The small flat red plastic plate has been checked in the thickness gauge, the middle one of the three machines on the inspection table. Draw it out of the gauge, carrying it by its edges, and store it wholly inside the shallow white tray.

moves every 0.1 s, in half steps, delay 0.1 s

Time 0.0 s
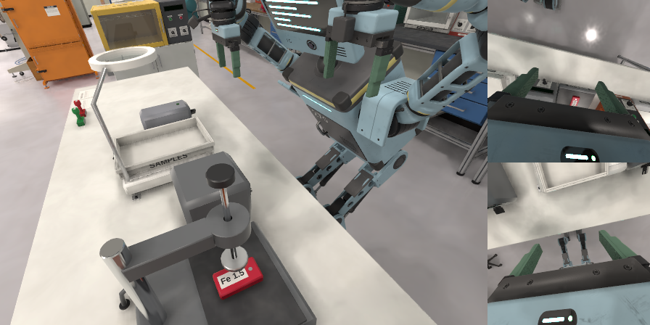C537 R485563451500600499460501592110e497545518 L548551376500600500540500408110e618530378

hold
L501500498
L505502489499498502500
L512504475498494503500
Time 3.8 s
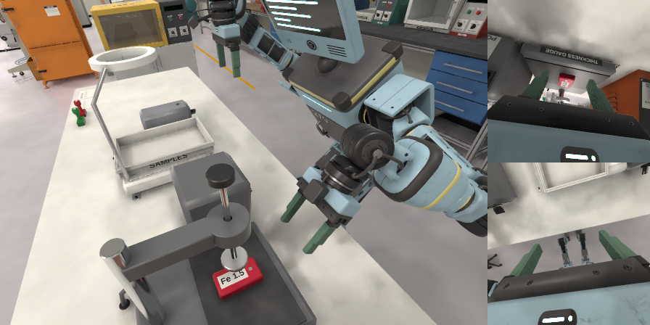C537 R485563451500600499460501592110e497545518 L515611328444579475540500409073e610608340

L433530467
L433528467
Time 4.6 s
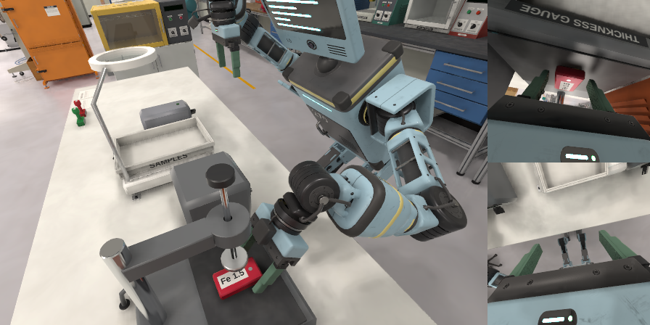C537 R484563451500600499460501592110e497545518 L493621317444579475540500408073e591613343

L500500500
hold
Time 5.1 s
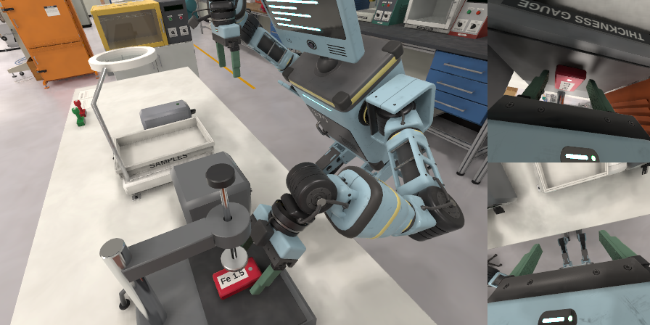C537 R484563451500600499460501592110e497545518 L493621317444579475540500409059e591613343

hold
hold
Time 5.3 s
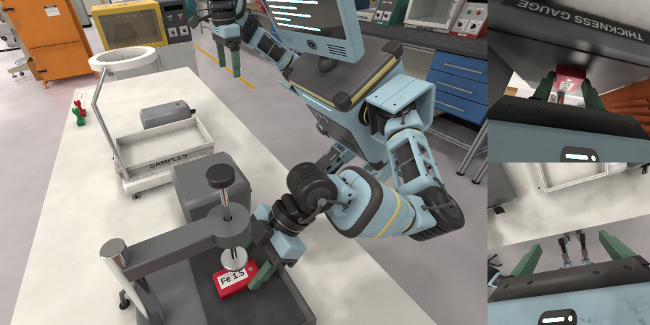C537 R484563451500600499460501592110e497545518 L493621317444579475540500409049e591613343

hold
L502498501500500500492
L511488505
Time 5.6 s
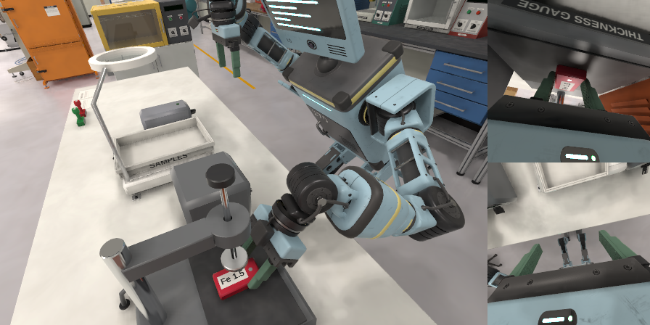C537 R484563451500600499460501592110e497545518 L493621317444579475540500409049e591613343

L525478512
L549472521
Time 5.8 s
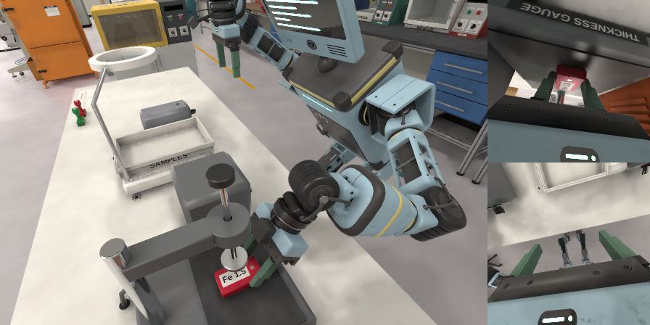C537 R484563451500600499460501592110e497545518 L495619318444579475540500409049e593613342

L569470530
R496504509 L578466538e574478490
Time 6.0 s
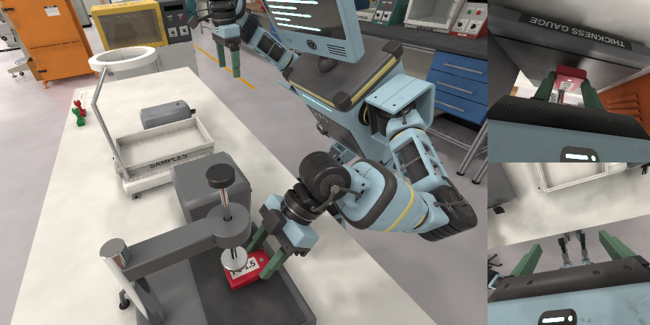C537 R484563451500600499460501592110e497545518 L502616321443578475540500409049e600611341

R490508522 L578462545e568472493
R484512538 L559444552e537472496
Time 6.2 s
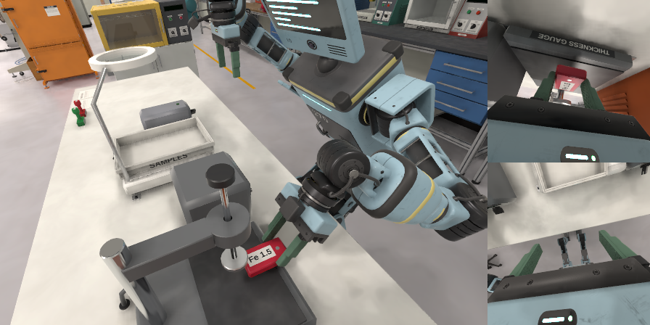C537 R484564453500600499460500592110e496545520 L511611326443578475541500409049e607608341

R480514547 L534426557
R476516554 L507414558
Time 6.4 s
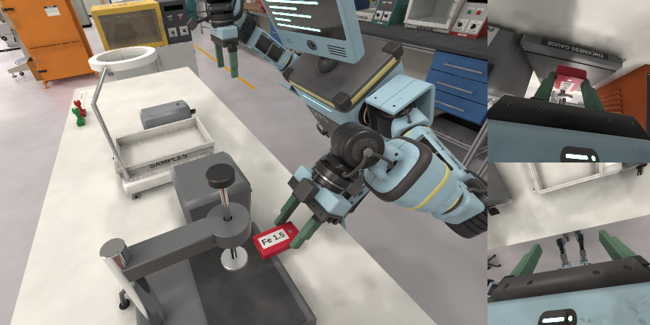C537 R482565458500600499460501592110e494547525 L515604332443578475540500409049e608606340

R473518559 L486416560
R473520559 L466428569
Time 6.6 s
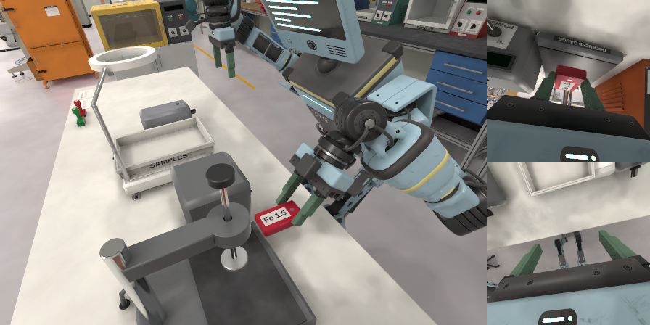C537 R479567465500600499460501592110e491548532 L514595339443579475540500409049e600604340

R473520559 L452444579e423456511
R474518560 L444460583e435442514
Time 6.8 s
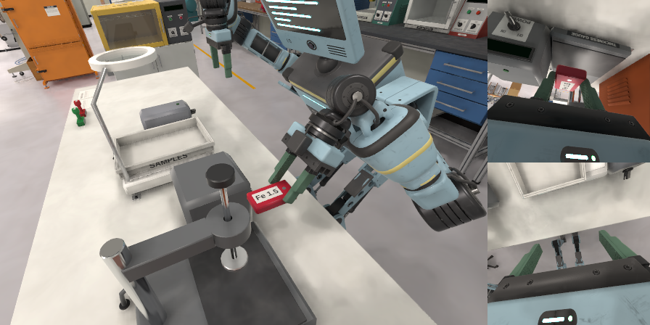C537 R476570471500600499460501592110e489550538 L509589347444579475540500408049e591599342

R474518560 L441472583e443442517
R475518558 L437484583e437456522
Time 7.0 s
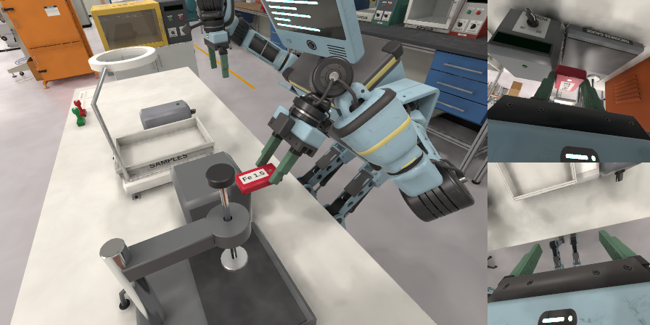C537 R473571477500600499460501592110e488552544 L502585356444579475541500409049e584593344

R474520557 L434490583e433458527
R473518559e499516552 L433494582e430464532
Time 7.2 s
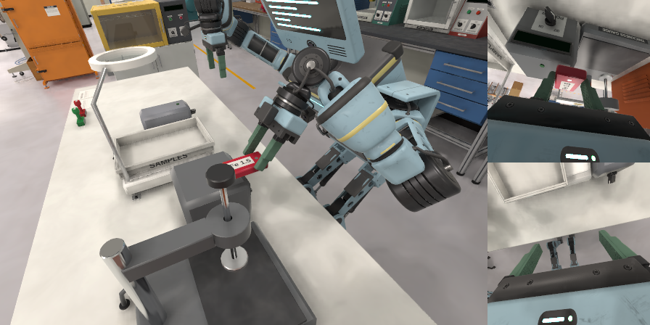C537 R470574484500600499460501592110e487555550 L495584365444579475541500409049e577588347

R474518560e500516550 L434496583e425476539
R478516555e499518548 L433498582e424482545
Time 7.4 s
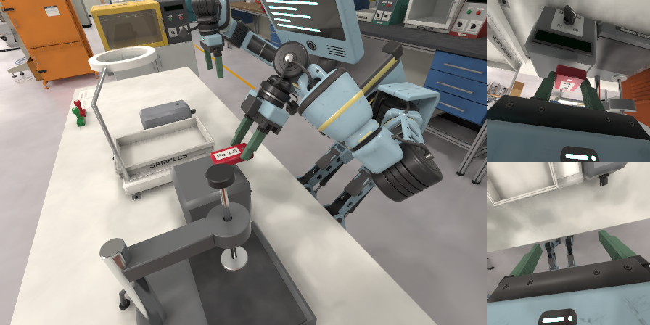C537 R467575490500600499460501592110e487556556 L488584374444579475541500409049e569585351

R478518550e499520540 L433502582
R483514539e502514533 L432506582
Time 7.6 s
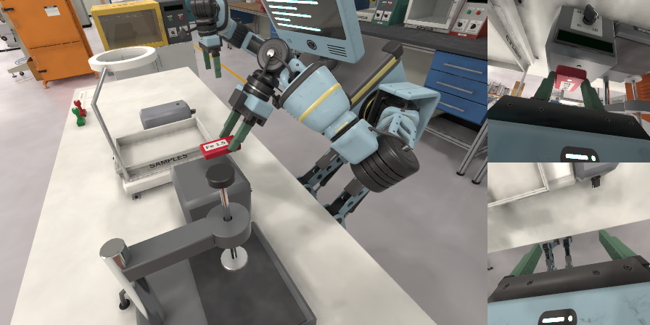C537 R464578497500600499461501592110e487559560 L478584385444579475541500409049e560584357

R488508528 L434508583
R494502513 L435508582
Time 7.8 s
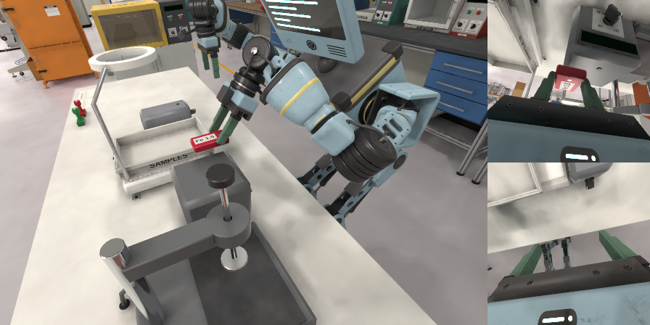C537 R464578499500600499460501592110e488560563 L473585392444579475541500409049e553582363

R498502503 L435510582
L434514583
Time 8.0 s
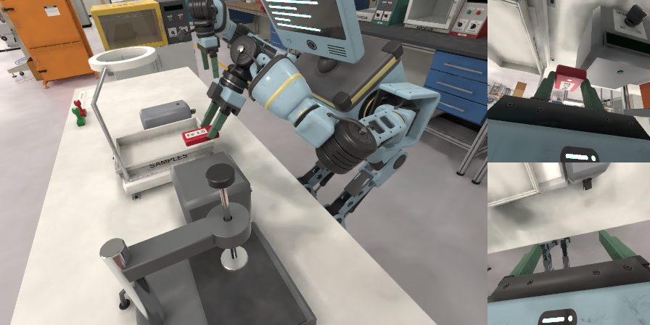C537 R463579499500600499460501592110e488560563 L466586401444579475541500409049e546582370

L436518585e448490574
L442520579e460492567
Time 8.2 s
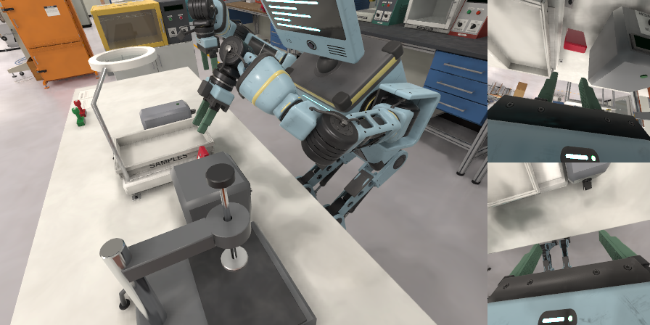C537 R463579499500600499460500592110e487560563 L458588410444579475541500409041e540581379

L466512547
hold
